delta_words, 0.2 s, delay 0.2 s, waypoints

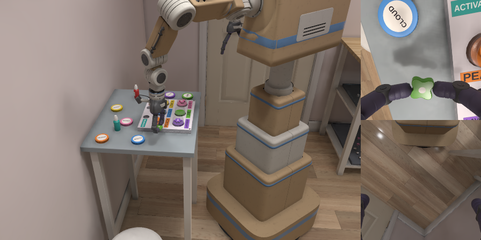R 270 621 1646, 1 100 -2, -84 0 -54, 126, tips 0 -74 146, 0 74 147. L -98 728 1058, 0 100 0, 24 0 97, 23, tips 0 21 130, 0 -18 130. Base. Camera 1559, -1 54 84, 100 2 0

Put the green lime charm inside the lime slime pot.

R right 0 tipaway 0i500500500 L right 41 up 14 away 83 ccw 10 close 15t500498500i500502499 B499500500
